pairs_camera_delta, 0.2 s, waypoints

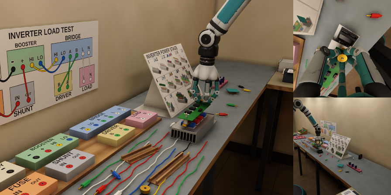R 232 9 1382, -4 95 30, 60 27 -75, 26, tips 0 -20 146, 20 -6 147, 13 18 147, -13 18 146, -21 -7 146. Base. Camera 523, 5 -95 -30

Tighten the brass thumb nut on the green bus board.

position x=+0 y=+0 z=+0 rotation rx=-1.0 ry=+20.2 rz=+6.3 grip=-17 thumb thumb_x=+0 thumb_y=+2 thumb_z=+0 index index_x=-4 index_y=+1 index_z=-1 middle middle_x=-2 middle_y=-3 middle_z=+0 ring ring_x=+1 ring_y=-2 ring_z=+0 little little_x=+3 little_y=+1 little_z=+0 | base forward=+0 left=+0 turn_left=+0.0
